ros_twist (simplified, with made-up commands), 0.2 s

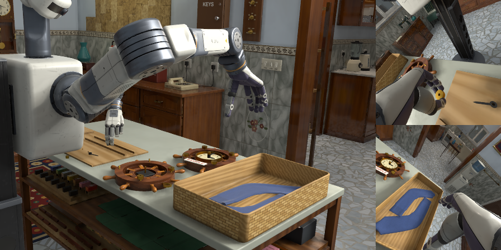R 435 -448 354, 0 0 -100, 100 0 0, 96, tips 15 -12 123, 21 106 124, 4 106 125, -13 107 122, -28 104 102. L 468 258 85, -1 1 -100, 62 78 0, 16, tips 15 -30 124, 24 -60 125, 6 -62 125, -10 -40 58, -21 -40 52. Base. Camera -487 -1147 599, 69 68 -25, 71 -70 3

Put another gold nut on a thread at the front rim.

right_twist: {linear: {x: 0.000, y: 0.000, z: 0.000}, angular: {x: 0.00, y: 0.00, z: 0.00}}
right_gripper: {position: 0.096}
right_thumb: {thumb_x: 0.000, thumb_y: 0.000, thumb_z: 0.000}
right_index: {index_x: 0.000, index_y: 0.000, index_z: 0.000}
right_middle: {middle_x: 0.000, middle_y: 0.000, middle_z: 0.000}
right_ring: {ring_x: 0.000, ring_y: 0.000, ring_z: 0.000}
right_little: {little_x: 0.000, little_y: 0.000, little_z: 0.000}
left_twist: {linear: {x: 0.072, y: -0.270, z: 0.014}, angular: {x: -0.02, y: 0.02, z: 0.19}}
left_gripper: {position: 0.001}
left_thumb: {thumb_x: 0.000, thumb_y: 0.000, thumb_z: 0.000}
left_index: {index_x: 0.000, index_y: 0.000, index_z: 0.000}
left_middle: {middle_x: 0.000, middle_y: 0.000, middle_z: 0.000}
left_ring: {ring_x: 0.000, ring_y: 0.000, ring_z: 0.000}
left_little: {little_x: 0.000, little_y: 0.000, little_z: 0.000}
cmd_vel: {linear: {x: 0.000, y: 0.000}, angular: {z: 0.00}}
